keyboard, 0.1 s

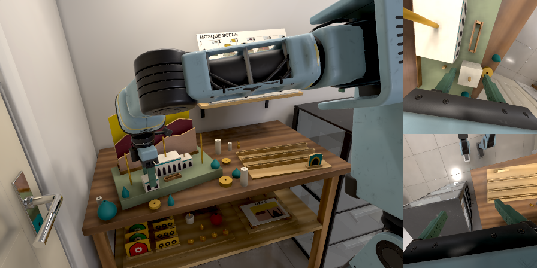R 544 234 865, 0 100 0, -96 0 -28, 110. L -189 439 651, 0 100 0, 45 0 -89, 62. Base. Camera 513, -2 41 91, 100 5 0

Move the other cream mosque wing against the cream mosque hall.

L> x40
